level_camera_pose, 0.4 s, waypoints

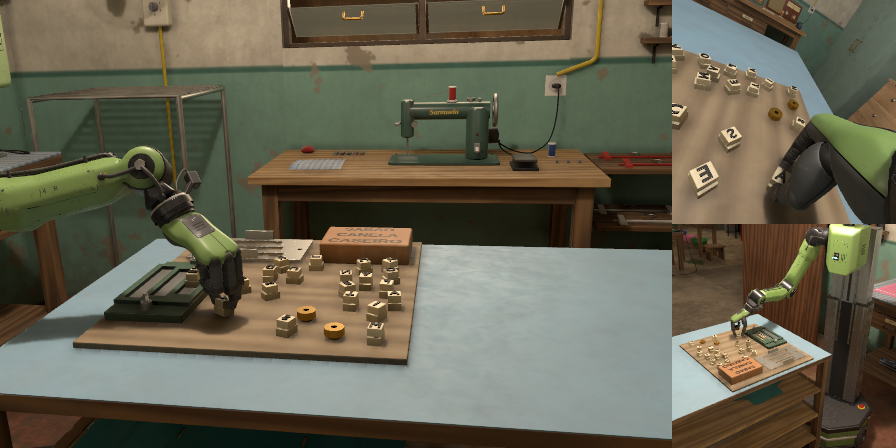R -181 371 912, 6 100 7, 81 -1 -59, 8, tips 15 30 124, 15 62 126, 6 43 71, -10 41 63. Base. Camera 407, -1 27 96, 100 3 0
R455593478506600507581499441008t500500500i500500500m500500500r500500500 B500500500

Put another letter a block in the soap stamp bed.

R455593478496599487596500472000t500504499i501496499
